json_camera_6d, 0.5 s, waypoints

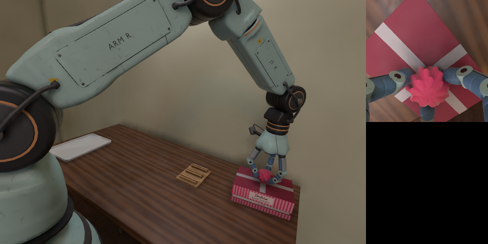R 261 166 621, -7 93 35, 99 10 -7, 39, tips 0 -26 147, 24 15 146, -24 14 146. Base. Camera 435, 7 -94 -33
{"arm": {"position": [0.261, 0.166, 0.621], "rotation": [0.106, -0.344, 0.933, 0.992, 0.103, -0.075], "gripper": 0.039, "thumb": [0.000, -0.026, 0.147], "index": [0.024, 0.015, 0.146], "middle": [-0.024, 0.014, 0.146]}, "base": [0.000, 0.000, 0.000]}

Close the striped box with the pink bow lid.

{"arm": {"position": [0.261, 0.176, 0.624], "rotation": [0.105, -0.344, 0.933, 0.992, 0.102, -0.074], "gripper": 0.038, "thumb": [0.000, -0.028, 0.146], "index": [0.025, 0.017, 0.146], "middle": [-0.025, 0.015, 0.146]}, "base": [0.000, 0.000, 0.000]}
